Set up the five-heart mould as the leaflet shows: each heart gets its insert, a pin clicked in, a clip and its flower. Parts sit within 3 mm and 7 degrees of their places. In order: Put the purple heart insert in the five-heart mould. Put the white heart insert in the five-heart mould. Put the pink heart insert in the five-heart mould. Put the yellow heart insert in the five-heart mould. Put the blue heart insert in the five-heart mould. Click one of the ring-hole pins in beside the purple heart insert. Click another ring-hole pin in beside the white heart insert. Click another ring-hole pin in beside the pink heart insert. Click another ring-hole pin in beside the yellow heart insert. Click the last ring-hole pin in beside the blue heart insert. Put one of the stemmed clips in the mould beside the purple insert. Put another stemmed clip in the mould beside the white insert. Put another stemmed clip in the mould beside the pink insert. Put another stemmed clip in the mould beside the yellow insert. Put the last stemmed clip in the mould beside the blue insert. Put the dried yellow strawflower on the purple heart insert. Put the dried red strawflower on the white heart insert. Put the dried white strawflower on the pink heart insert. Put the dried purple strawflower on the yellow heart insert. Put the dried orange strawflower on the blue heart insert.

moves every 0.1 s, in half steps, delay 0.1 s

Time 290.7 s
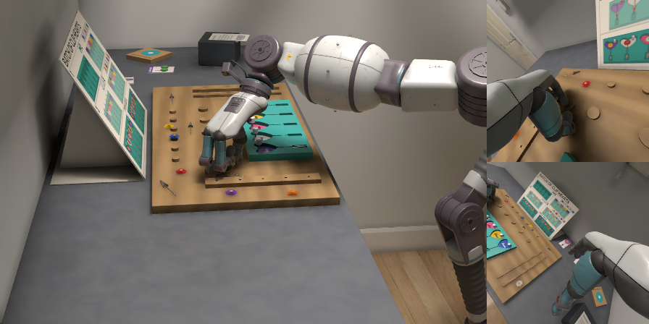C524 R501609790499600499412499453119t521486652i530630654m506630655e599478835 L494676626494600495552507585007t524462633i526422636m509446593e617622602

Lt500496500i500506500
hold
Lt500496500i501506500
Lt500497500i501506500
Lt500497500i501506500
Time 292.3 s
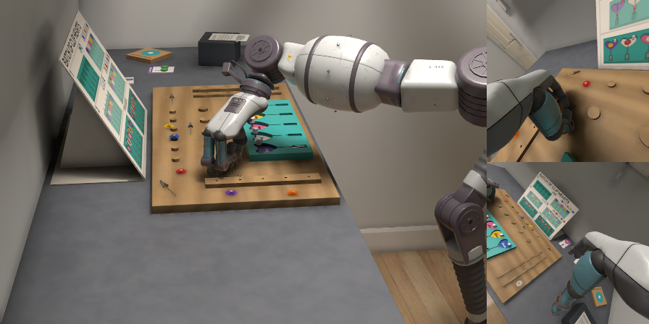C524 R501609789499600499412499453119t521486652i530630654m506630655e599478835 L494676626494600495552507585000t524457633i528432636m509446584e617622602

L501486501499502501500
L503474506499510501500
L508470512499520499500
L518468522500536500500e528478460
L527468532501552499500e544476447
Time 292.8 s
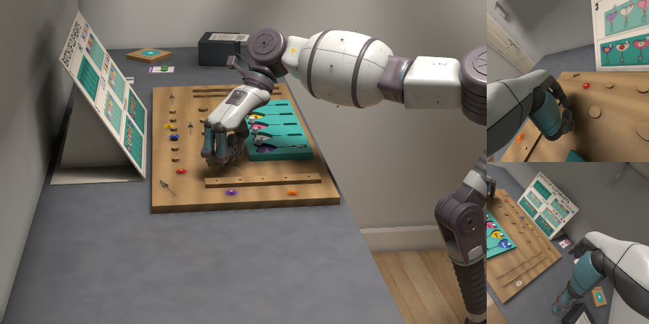C524 R501609789499600499412499453119t521486652i530630654m506630655e599478835 L495671628493600495562508578000t524457633i528432636m509445584e621619597

L534468536501564499500e552476445
L536470541501570499500e555476445
L537482542501574499500e554478449
L536494543503574500500e549480456
L536498543503574500500e542476463
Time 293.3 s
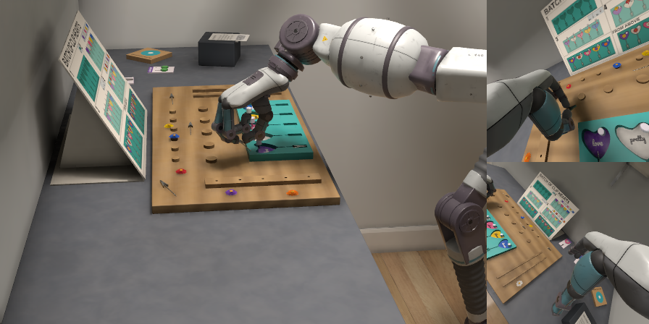C524 R501609789500600499412499453119t521486652i530630654m506630655e599478835 L504664637493600497594508534000t524457634i528432636m509445584e631614586

L537500542504574499500e533474468
L537500542504574499500e523472475
L536500543504574499500
L534498545504574499500
L534498542503572500500
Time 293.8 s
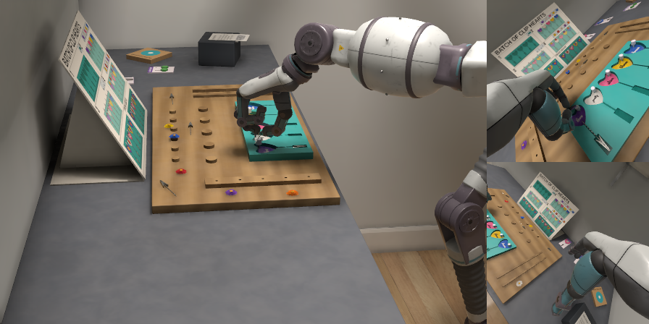C524 R501609789499600499412499453119t521486652i530630654m506630655e599478835 L514664650493600502594507465000t525457634i528432636m509445584e639607579

L534500542501572499500
L536502543503574497500
L534506545503574497500
L534512545501572499500e461518531
L529520539501564499500e461516531
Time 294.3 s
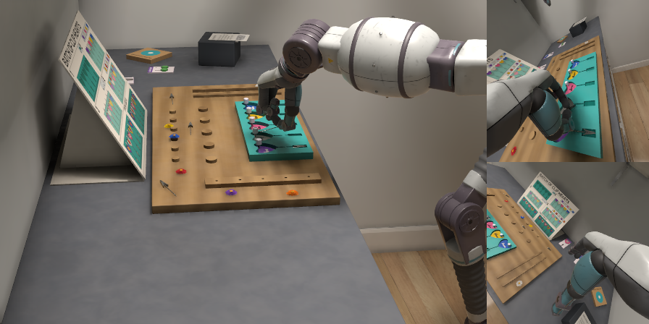C524 R501609789499600499412499453119t521486652i530630654m506630655e599478835 L524665663496600506544507411000t525457634i528432636m509445584e633608583

L523526533501554499500e462518533
L516522523500538497500
L510512513500522497500
L505506506500510497500
L503504503
